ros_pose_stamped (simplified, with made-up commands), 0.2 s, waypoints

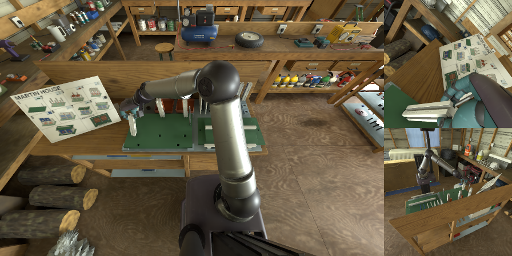R 454 488 176, 7 20 -98, -2 98 20, 20, tips 15 29 124, 24 64 125, 6 63 126, -10 43 56, -21 40 55. Base. Head 0 56. Camera 14 155 724, 56 0 -83, 0 -100 0
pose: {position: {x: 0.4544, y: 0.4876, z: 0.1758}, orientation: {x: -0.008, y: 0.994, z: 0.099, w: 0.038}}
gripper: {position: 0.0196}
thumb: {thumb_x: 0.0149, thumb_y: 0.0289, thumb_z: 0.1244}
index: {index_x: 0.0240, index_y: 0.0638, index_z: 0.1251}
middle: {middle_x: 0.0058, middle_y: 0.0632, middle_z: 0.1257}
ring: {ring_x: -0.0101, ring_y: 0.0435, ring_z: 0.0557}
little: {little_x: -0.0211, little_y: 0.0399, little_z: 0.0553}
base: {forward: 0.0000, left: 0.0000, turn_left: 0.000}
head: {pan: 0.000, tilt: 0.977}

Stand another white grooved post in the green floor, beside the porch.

pose: {position: {x: 0.4264, y: 0.5136, z: 0.1758}, orientation: {x: -0.021, y: 0.992, z: 0.012, w: 0.126}}
gripper: {position: 0.0059}
thumb: {thumb_x: 0.0166, thumb_y: 0.0488, thumb_z: 0.1184}
index: {index_x: 0.0225, index_y: 0.0556, index_z: 0.1226}
middle: {middle_x: 0.0060, middle_y: 0.0533, middle_z: 0.1217}
ring: {ring_x: -0.0102, ring_y: 0.0436, ring_z: 0.0553}
little: {little_x: -0.0207, little_y: 0.0403, little_z: 0.0548}
base: {forward: -0.0007, left: 0.0001, turn_left: 0.000}
